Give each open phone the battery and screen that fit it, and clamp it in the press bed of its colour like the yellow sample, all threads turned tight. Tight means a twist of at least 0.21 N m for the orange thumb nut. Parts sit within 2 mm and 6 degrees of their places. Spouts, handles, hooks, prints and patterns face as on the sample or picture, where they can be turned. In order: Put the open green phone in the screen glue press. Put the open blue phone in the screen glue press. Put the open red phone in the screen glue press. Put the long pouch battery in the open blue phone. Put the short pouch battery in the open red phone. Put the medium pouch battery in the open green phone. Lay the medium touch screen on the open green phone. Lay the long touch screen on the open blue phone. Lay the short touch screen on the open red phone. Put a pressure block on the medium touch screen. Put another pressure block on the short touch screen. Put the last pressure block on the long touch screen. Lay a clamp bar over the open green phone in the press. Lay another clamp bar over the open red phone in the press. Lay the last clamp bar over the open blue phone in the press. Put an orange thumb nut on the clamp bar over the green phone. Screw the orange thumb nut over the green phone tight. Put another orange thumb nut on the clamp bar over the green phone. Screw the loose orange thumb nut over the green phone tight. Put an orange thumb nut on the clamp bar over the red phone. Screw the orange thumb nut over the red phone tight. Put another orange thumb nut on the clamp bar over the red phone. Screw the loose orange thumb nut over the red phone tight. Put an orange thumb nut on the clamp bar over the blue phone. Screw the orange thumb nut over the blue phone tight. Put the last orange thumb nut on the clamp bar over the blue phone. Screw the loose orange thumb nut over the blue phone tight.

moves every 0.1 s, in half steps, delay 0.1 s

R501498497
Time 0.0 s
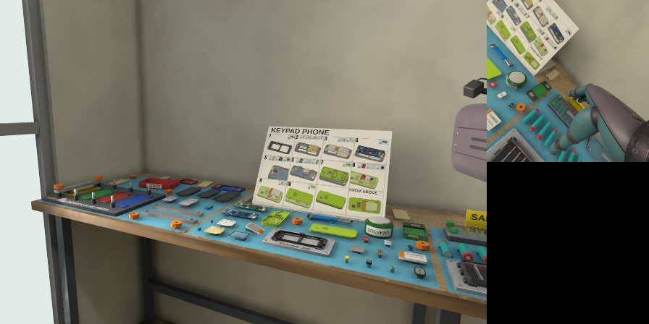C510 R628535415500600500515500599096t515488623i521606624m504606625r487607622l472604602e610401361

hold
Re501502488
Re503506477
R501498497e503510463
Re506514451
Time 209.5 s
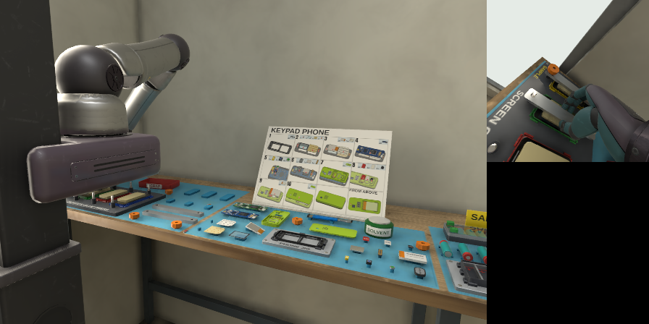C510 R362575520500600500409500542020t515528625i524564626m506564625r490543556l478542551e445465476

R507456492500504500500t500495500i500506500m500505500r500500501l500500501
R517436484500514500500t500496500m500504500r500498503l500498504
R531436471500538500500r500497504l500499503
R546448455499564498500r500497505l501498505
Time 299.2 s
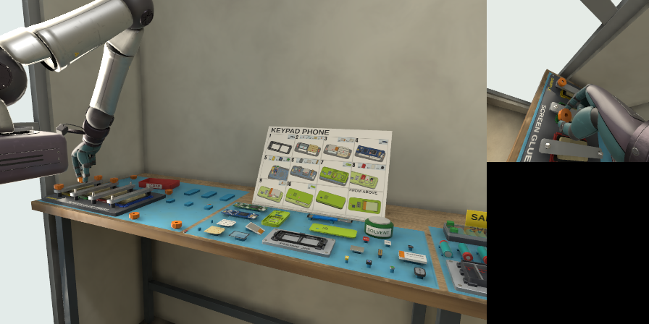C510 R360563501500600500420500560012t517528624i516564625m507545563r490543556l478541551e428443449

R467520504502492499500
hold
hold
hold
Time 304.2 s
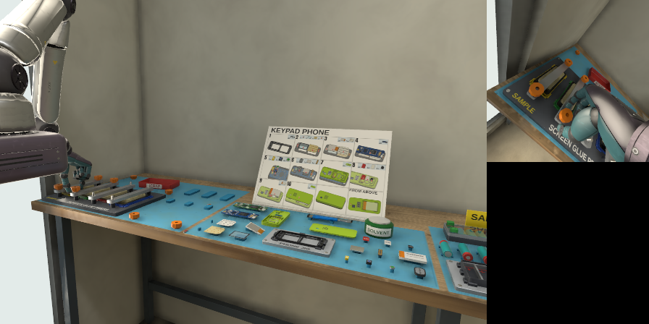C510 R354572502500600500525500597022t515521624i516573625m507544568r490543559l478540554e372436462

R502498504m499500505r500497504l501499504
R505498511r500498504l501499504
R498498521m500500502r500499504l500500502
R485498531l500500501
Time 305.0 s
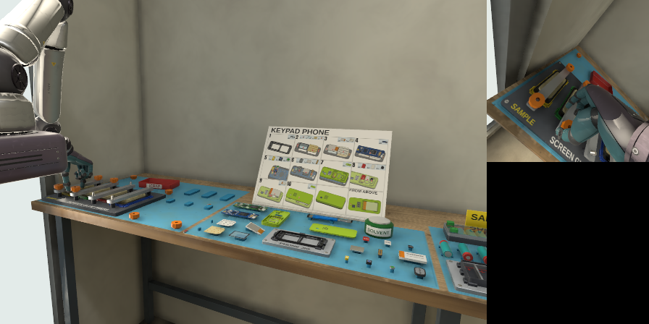C510 R351572508500600500525501597029t516514625i515574626m506543574r490540566l479539560e370437463

R548498522t498510500
R553498496t496508499
R545498469t492505499
R523498448t492500499
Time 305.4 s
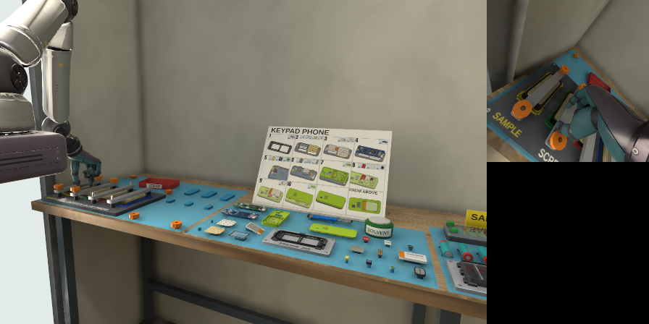C510 R357572513500600500526500597016t519527624i515573626m506543574r490540566l479539560e373437463

R497500444t493495500
R471500451t496492501
R454502472t500489502
R449500499t503489502
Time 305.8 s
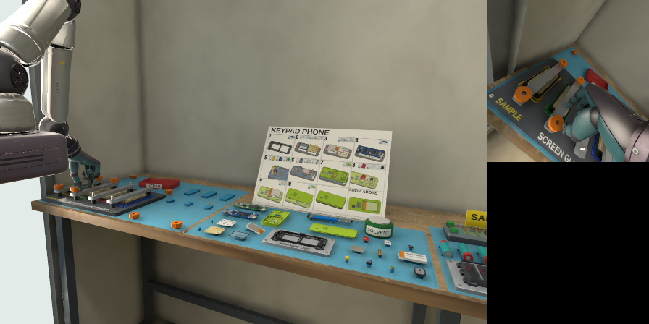C510 R358572506500600500525500597016t508527623i515573626m506543574r490540566l479539560e375436462

R458500523t507492501
R477498546t510498501
R505498550t511504501
R531498543t508509500e521506508
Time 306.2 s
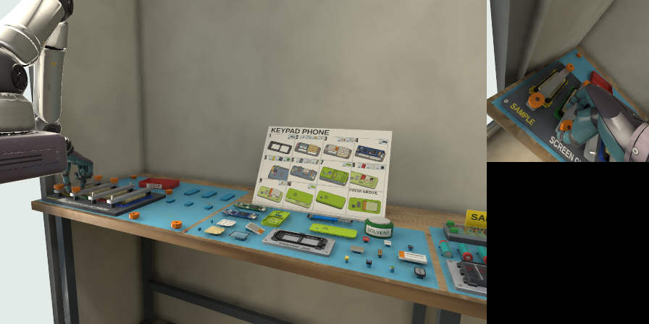C510 R352572508500600500525501597034t513509625i515573626m506543574r490540566l479539560e370437463

R548498522t504513499e535502504
R554498498t499513499e540498501
R544498471t496510499e534494498
R523498450t494504500e523494496
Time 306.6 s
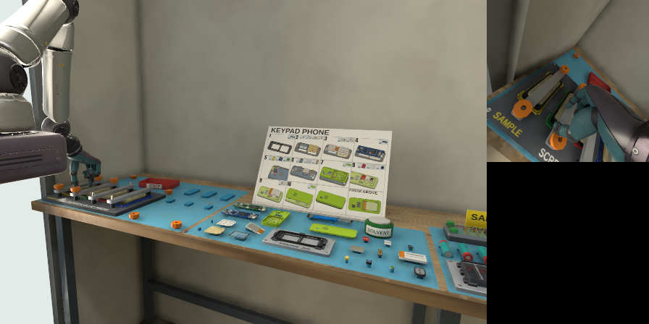C510 R357572512500600500526500597019t525524624i515573626m506543574r490540566l479539560e373437463

R497500444t492497501
R472502449t490492502
R455504468t492485502
R446504492t497480503
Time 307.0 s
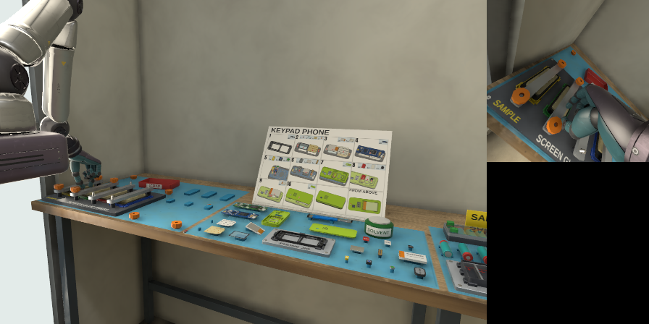C510 R358571507500600501526499597006t511536621i515573626m506543574r490540566l479539560e376436463

R453502517t503478503
R469502538t508482503
R495500551t513494502
R526498548t516505502
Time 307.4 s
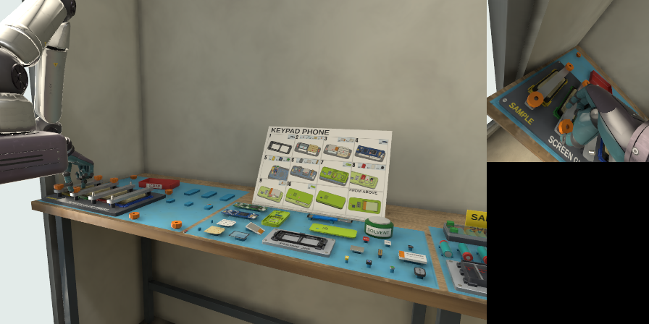C510 R352572508500600499525501597037t505505623i515573626m506543574r490540566l479539560e371437463

R546498528t514513501
R557496500t507518501
R549498473t500519500
R530498451t492517499
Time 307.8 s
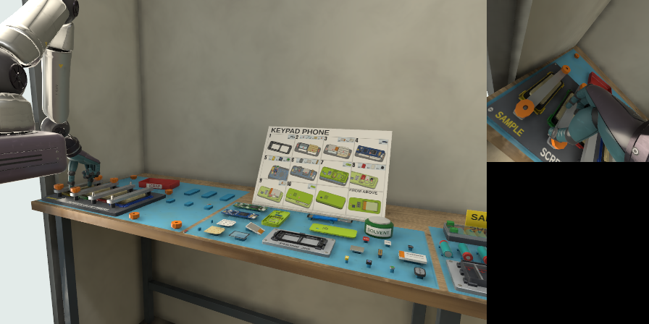C510 R356572512499600500525501597032t532511624i515573626m506543574r490540566l479539560e373438464

R507500444t484513499
R483500448t479504501
R464498464t480491503
R449502490t485481504
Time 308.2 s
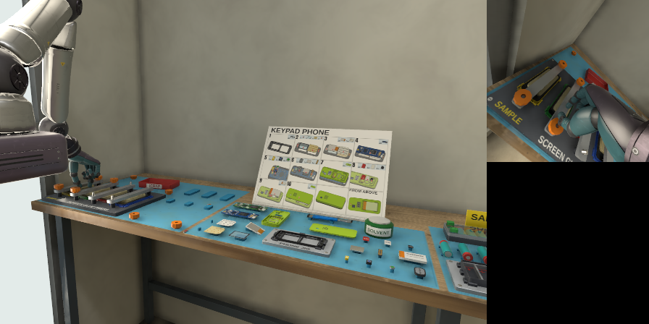C510 R358572507500600501527499596000t524543619i515573626m506543574r490540566l479539560e376436463

R456502514497492499500t485473506
R471502533497486499500t489467506
R493502538498480501500t494464505
R516502535498476501500t497464503
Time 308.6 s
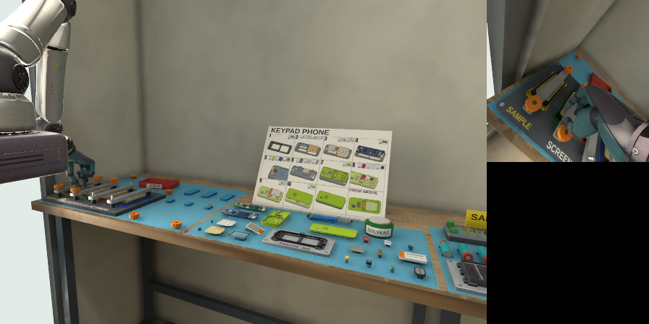C510 R352572510500600501523499597008t507535621i515573626m506543574r490540566l479539560e371437463

R534502517498474501500t501469502
R545504493500474500500t504474501
R541504468500472500500t503479500
R527506444500472500500t500481500
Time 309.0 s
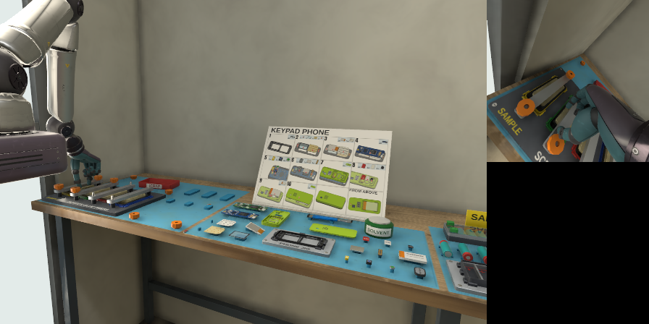C510 R356571515500600500510500600025t515518624i515573626m506543574r490540566l479539560e376437463

R502506431498476501500t498481500
R476502432501484502500t503488500
R470498448t502510500e502500499
R476498462t502518500e498500501
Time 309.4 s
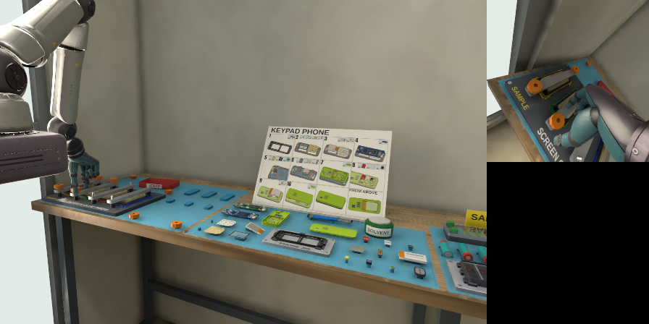C510 R356572505500600500498500600042t513501625i515573626m506543574r490540566l479539560e384437463

R487498475t501517500e498502501
Re498500501
hold
Rt500502500
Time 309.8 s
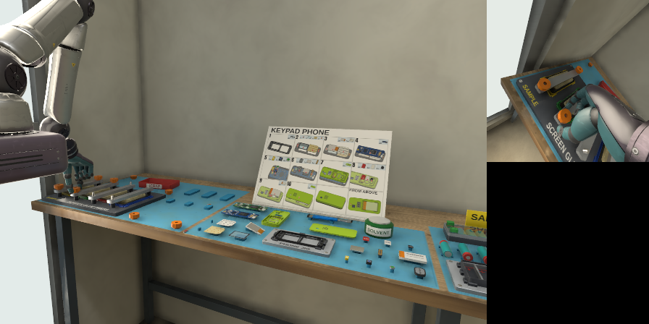C510 R354572502500600500498500600024t515519625i515573626m506543574r490540566l479539560e384437463

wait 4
Rt500506500i500493500
R499500498500502500500
Rt500506500i500493500
R499500498500504500500t500505500i500493500
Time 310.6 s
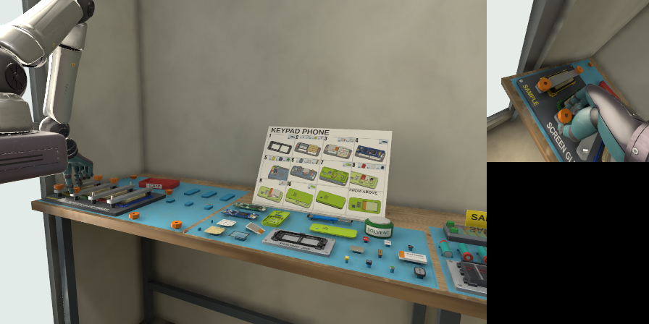C510 R354572502500600500498500600016t515524625i515569626m506543574r490540566l479539560e384437463

R501500497500506500500t500505500i500498500
R501498497500506500500t500507498i501492498r500500499
R501500497500512500500t502518494i503481493m500500498r500500497l500500498
R501500497500520500500t503527489i505471488m500500497l501500497
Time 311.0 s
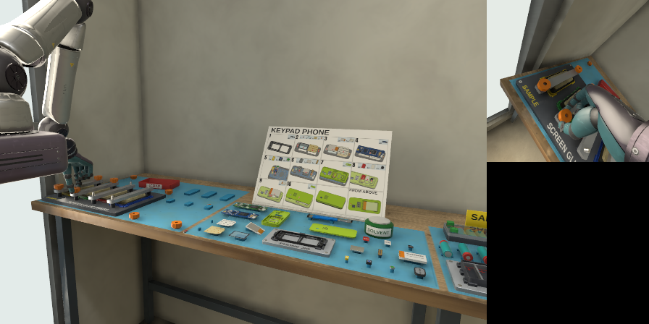C510 R354572502500600500500500600012t515527625i515566626m506543574r490540566l479539560e383437463

R500498496500530500500t503529489i505470487m500500497r500500497
R500498496500536500500t504530489m500500497r500500497l501501497
R498498496500542500500t504529489m500500497r500500497
R498498496500544500500i502470487m500500497r500500497l500500498
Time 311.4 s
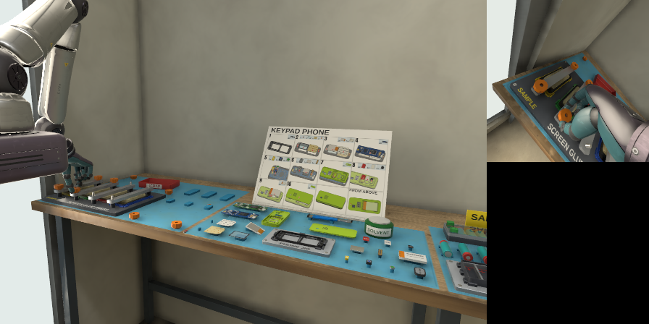C510 R354572502500600500513500599010t514529624i518565626m506543570r490540562l479539556e379437463

R498498496500546500500t506529489m500500497r500500497l500500498
R501498497500546500500
R503498497500546500500t510529489m500500497r500501498l500501498
R501498497500546500500
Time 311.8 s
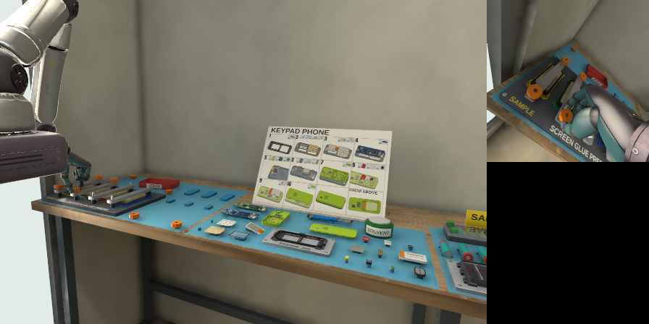C510 R354572502500600500536500593009t511529624i518564626m506543567r490540559l479540554e372437463

R501498497500546500500
R500498496499546498500t511529488m500501498r499501499l500501498
R500498496499548498500
R500498496500548500500
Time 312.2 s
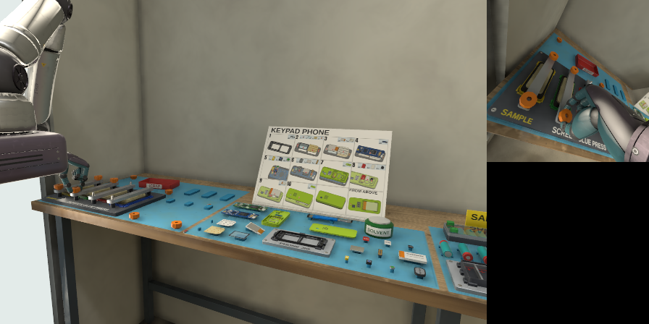C510 R354572502500600500557500582010t511529624i518564626m506544564r490541557l478541552e368438464

R500498496498548501500t512529488r500501499
R500498496498546501500
R500498496498542501500
R500498496500534500500t513529489m500501500r500501499
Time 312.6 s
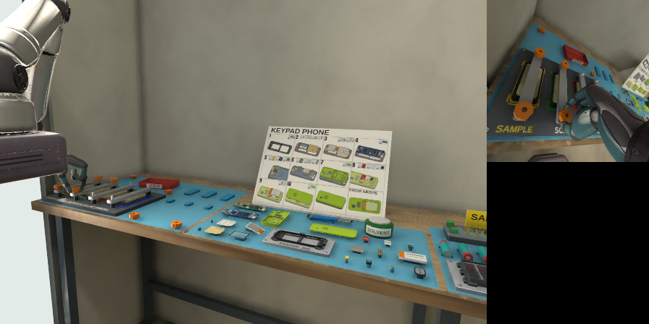C510 R354572502500600500575500566010t511529624i518564626m506544563r490542556l478542551e367440465

R500498496500526500500
R500498496500520500500t515530488
R500498496500518500500
R500498496500516500500
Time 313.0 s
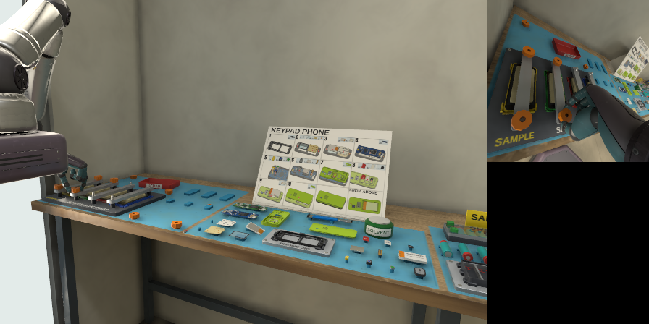C510 R354572502500600500585500553010t511529624i519564626m506545563r490543556l478542551e366442466

R501498497500498500500t516530488
hold
Rt517530488i502470487
hold
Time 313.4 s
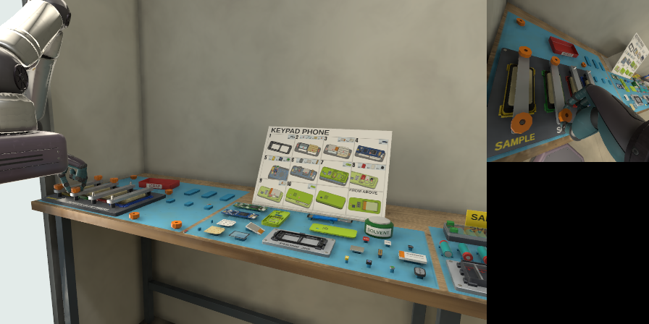C510 R354572502500600500586500551010t512529624i519564626m506545563r490543556l478542551e366442466

hold
Rt512523492i503478492
Rt504508498i502492498
Rt499499500i501501500
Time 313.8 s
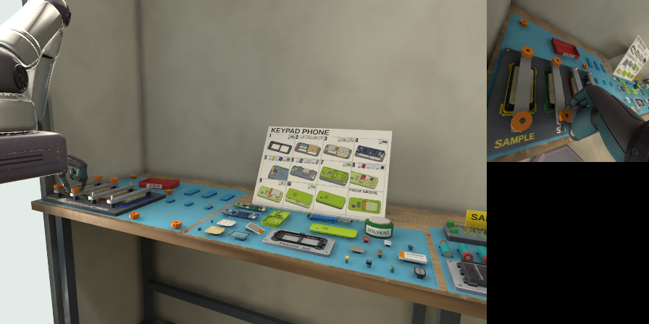C510 R354572502500600500585500553011t514528624i516565626m506545563r490543556l478542551e366442466

Rt499497500i500503500
Rt499495500i500504500
Rt501491500i499508500m500499505r500499504l500499504
Rt502494500i499507499m500498507l500499503
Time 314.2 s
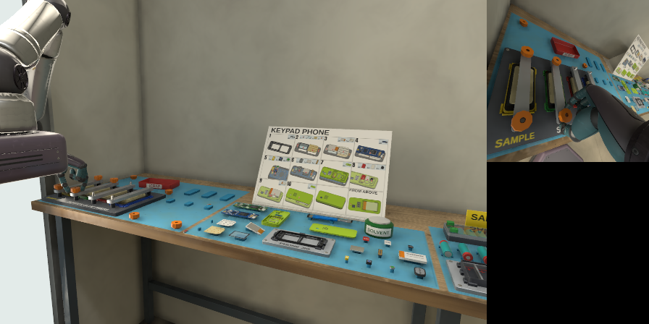C510 R354572502500600500585500553018t512524624i517569626m506545563r490543556l478542551e366442466

Rt502497500i499503499m500498507r500498506l501498505
Rt501500500m500500506r500499503l500500503
Rm500500504l500500503
R501496497i500499500m500500503r500500502l500500503
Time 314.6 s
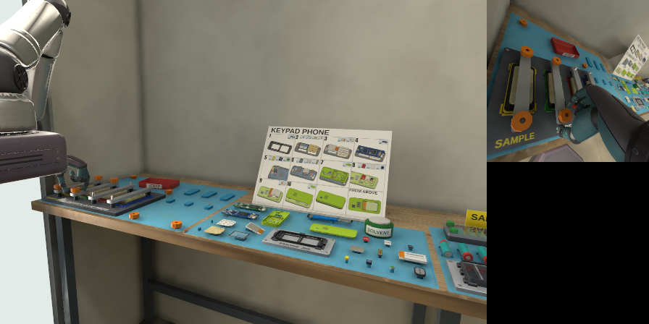C510 R354572502500600500585500552024t514520624i515574625m506543572r490541562l478540556e366442466

R501488497l500500502
R503478497r500500502
R516458486500494500500r500500502l501500501
R533444472500488500500r500500502
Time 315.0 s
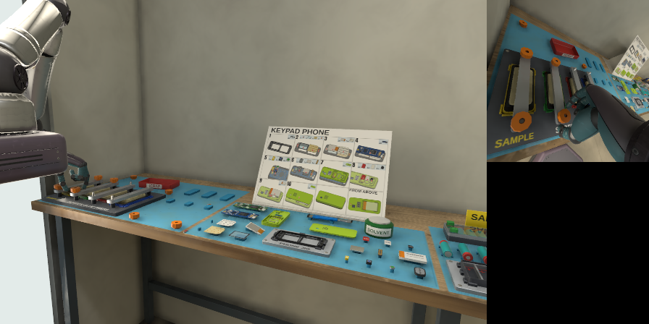C510 R354571502500600500585500552023t514520624i516574625m506543574r490541564l478540558e366441465

R562446448500474500500
R586458428500460500500l500499501
R605476413500448500500
R614488407500440500500
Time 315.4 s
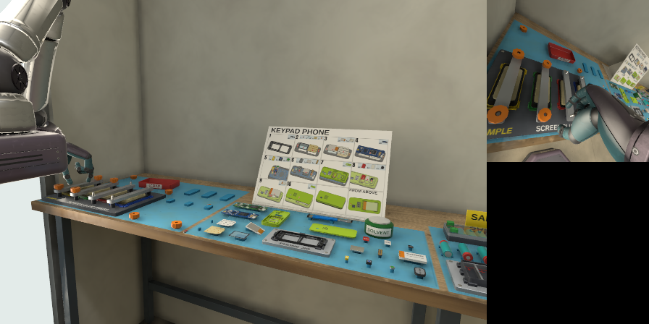C510 R363563495500600501577500564023t514520624i516574625m506543574r490541566l479539560e371432458

R615496406500436500500
R616500408498436501500
R613500411498436501500
R611500416498436501500
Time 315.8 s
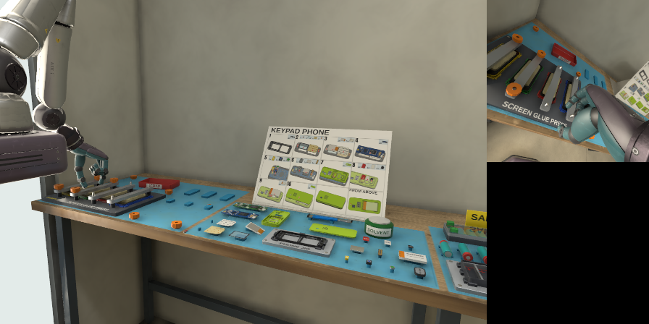C510 R381562481501600501552499585023t514520624i516574625m506543574r490541566l478539560e382425452

R612500423501434502500
R614500426501434502500e672500415
R618500431501438502500e668500391
R620498435501442502500
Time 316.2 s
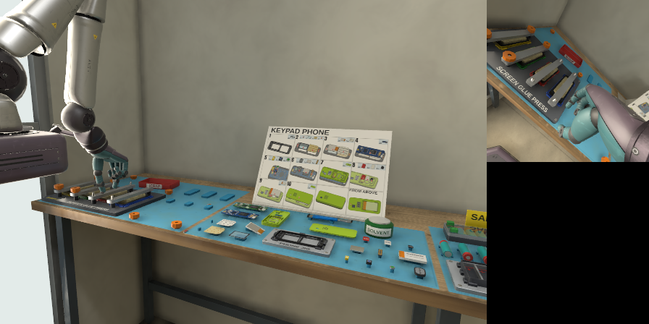C510 R398563470500600500521500598023t514520624i516574625m506543574r490541566l478539560e405424445

R625498437500450500500
R633500440500460500500
R638500442499472498500
R644500445e567510382
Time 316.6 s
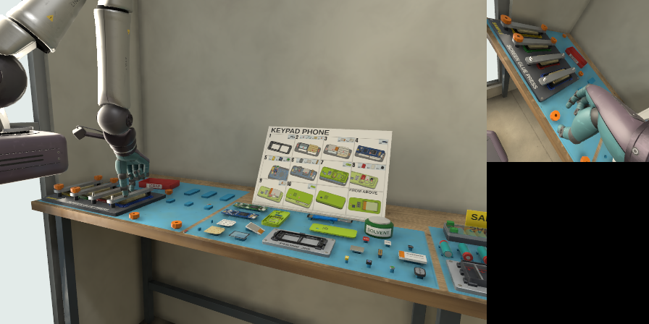C510 R417562462499600500496500600023t514520624i516573625m506543574r490541566l478539560e426424425

R646504449
R644510454
R629518459
R602528469
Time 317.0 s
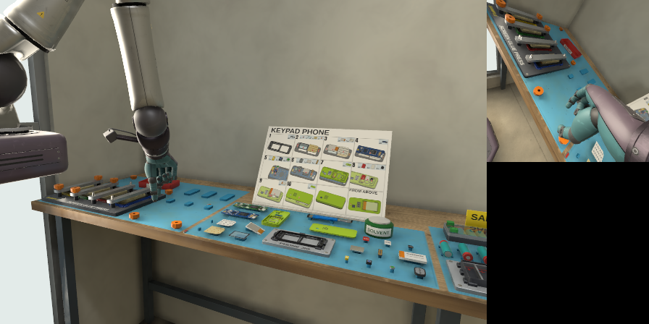C510 R439563454500600500491500600023t514520624i516573625m506543574r490541566l478539560e436426409

R569532478
R538532487
R519524494
hold
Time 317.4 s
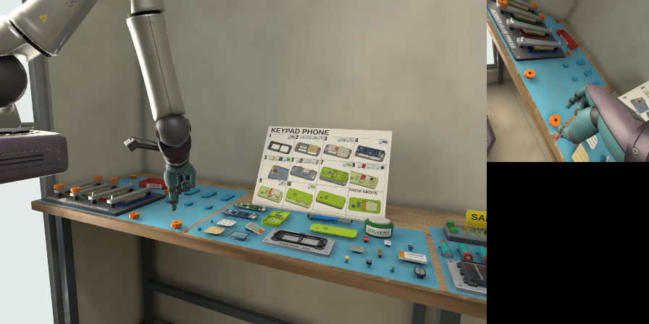C510 R451568451499600500491500600023t514520624i516573625m506543574r490541566l478539560e441431407

hold
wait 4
R497500499
R496500500
hold
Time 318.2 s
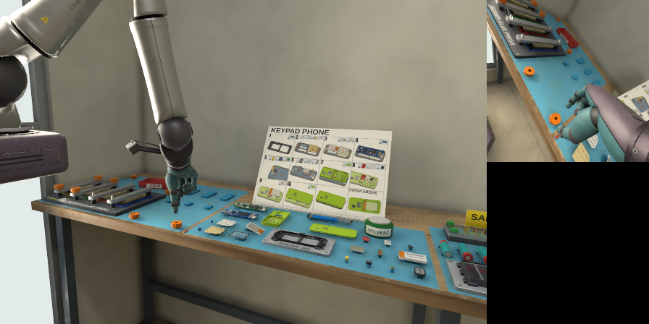C510 R451569451500600500491500600023t514520624i516573625m506543574r490541566l478539560e443433407

hold
hold
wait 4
R499508498
R499518498
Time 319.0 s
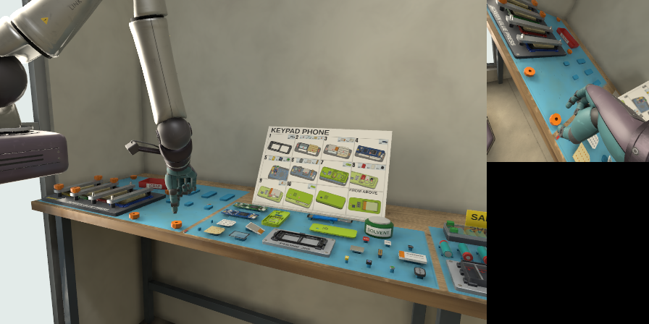C510 R451570451500600500491500600023t514520624i516573625m506543574r490541566l478539560e443433407

R500540500501500497500
R500556500
R498560501
R497552499500498500500
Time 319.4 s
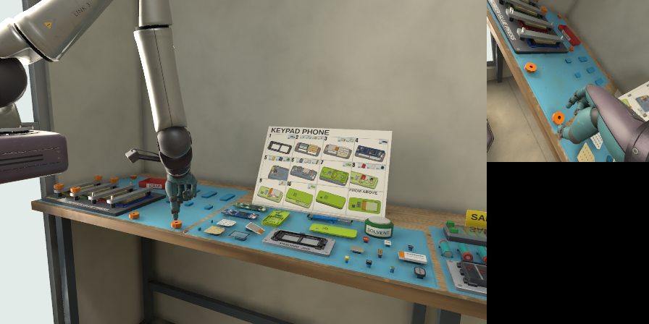C510 R451575451500600500491500600023t514520624i516573625m506543574r490541566l478539560e446437407

R497538499e525538497
R497524499
hold
R499504498
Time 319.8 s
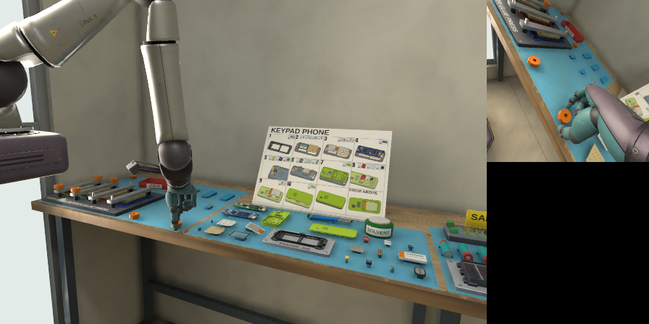C510 R451582451500600500490500600023t514520624i516573625m506543574r490541566l478539560e451444407

hold
R499500498
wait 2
Rt501504500i500496500
hold
Rt500504500
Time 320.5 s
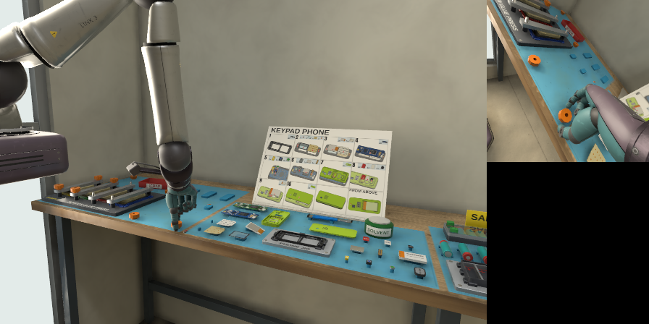C510 R451582451500600500490500600022t515521624i516573625m506543574r490541566l478539560e452444407

Rt500504500i499497500
Ri499497500
Rt500503500i500496500
Rt500503500i500496500
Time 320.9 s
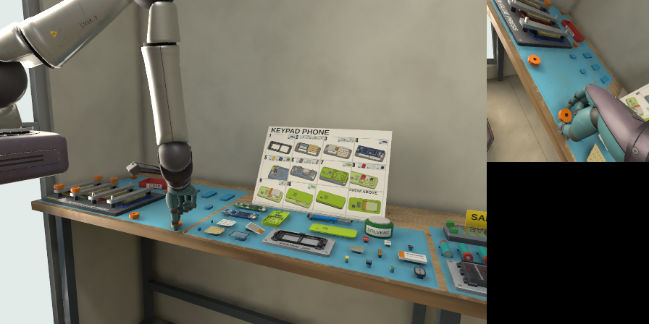C510 R451582451500600500490500600015t515526624i515569625m506543574r490541566l478539560e452444407

Rt500504500i500496500
Rt500503499
Rt501509498i502491498m500500498r500500498l501501498
Rt501515496i502485495m500500497r500500497
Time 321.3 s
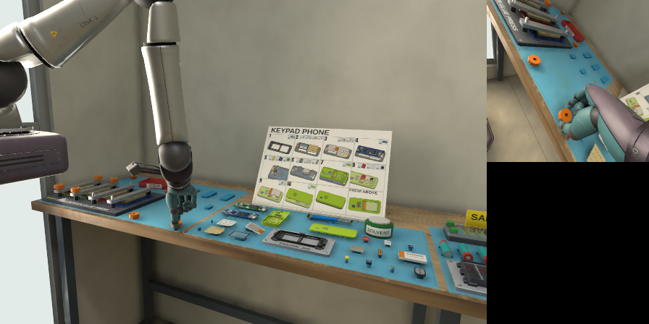C510 R451582451500600500490500600012t515527624i515567626m506543574r490541566l478539560e452444407

Rt501515496i502484495m500500497l501500497
Rt501517495i502483495m500500497r500500497l500500497
Ri503484495m500500497r500500497
Rt502517495m500500497r500500497l500500498
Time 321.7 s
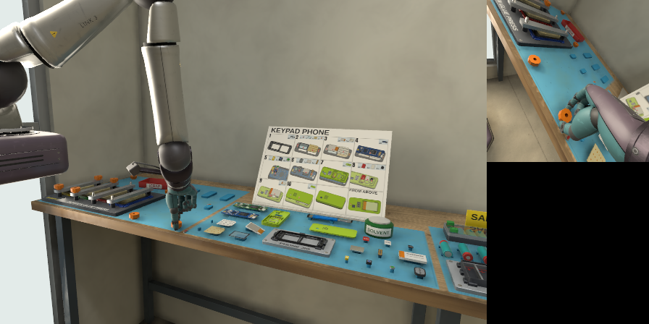C510 R451582451500600500490500600011t515528624i515565625m506543571r490541562l479539557e452444407

Rm500500497r500500497l501501498
hold
Rm500500497r500501497l500501498
R499496498
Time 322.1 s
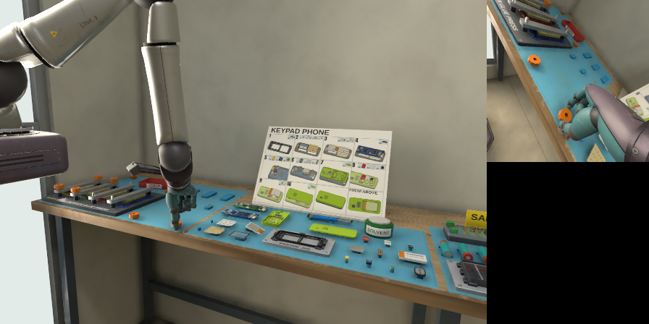C510 R451582451500600500490500600011t515528624i516565625m506543567r490541559l479541554e452444407

R499490498
R497480499m500501498r499501499l500501498
R497466499
R492446501
